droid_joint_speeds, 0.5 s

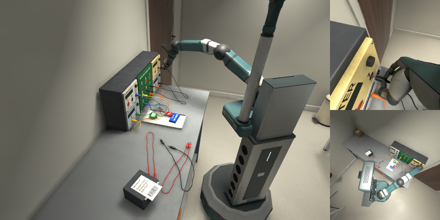R joints -38 53 47 56 90, 635 490 176, -13 66 -74, 68 -48 -55, 1, tips 18 34 106, 19 57 108, 6 45 63. Torso joints 620. Base. Camera -839 797 857, 79 -18 -58, -22 -98 0

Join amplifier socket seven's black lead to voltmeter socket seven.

[-0.01, 0.13, -0.23, 0.12, 0.01, 1.00, 0.003, 0.010, -0.005, 0.002, -0.009, -0.007, 0.000, 0.000, 0.000, 0.000, 0.000, 0.000, 0.000]
